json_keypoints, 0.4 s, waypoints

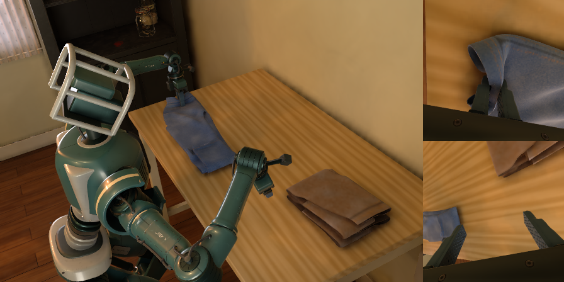R 422 -266 967, 37 46 -81, 0 -87 -50, 90. L 474 521 816, 1 -9 -100, 1 -100 9, 13. Base. Camera -60 -1142 1834, 30 76 -58, 90 -43 -10
{"right": {"points": [377.2, -321.3, 1063.6, 421.9, -218.2, 994.3, 421.8, -313.9, 939.5]}, "left": {"points": [472.6, 531.6, 935.8, 474.2, 504.6, 817.8, 473.9, 537.2, 814.9]}, "base": [0.0, 0.0, 0.000]}

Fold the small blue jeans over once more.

{"right": {"points": [377.6, -321.0, 1063.6, 422.4, -218.0, 994.1, 422.3, -313.8, 939.5]}, "left": {"points": [472.9, 529.0, 932.8, 474.6, 504.9, 814.5, 474.4, 531.5, 812.1]}, "base": [0.0, -0.2, 0.000]}
